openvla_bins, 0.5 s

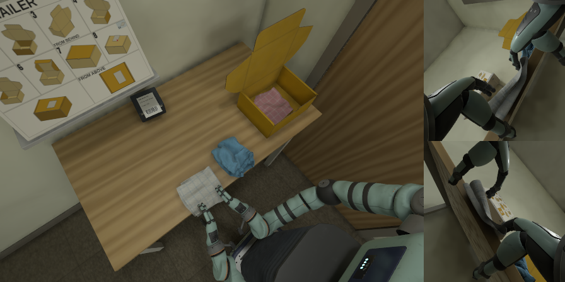R 47 217 918, -54 -47 70, -48 -51 -71, 75, tips 13 -5 105, 18 83 105, 3 83 105. L -38 282 853, -54 -47 70, -2 84 54, 75, tips 13 5 104, 18 -83 105, 3 -83 105. Base. Camera 897, 3 -42 -91

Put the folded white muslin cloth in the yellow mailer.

128 128 128 128 128 128 190 128 128 128 128 128 128 128 128 128 117 115 134 128 128 128 236 128 128 128 128 128 128 128 128 128 128 128 128
